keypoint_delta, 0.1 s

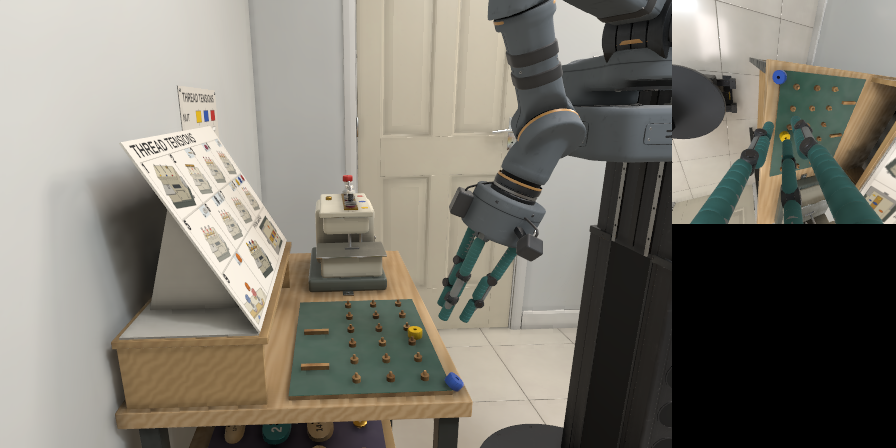R 177 313 627, -35 93 12, -62 -13 -78, 32. Base. Camera 413, -1 26 96, 100 2 0

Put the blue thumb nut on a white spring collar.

R518521472461488501497496482
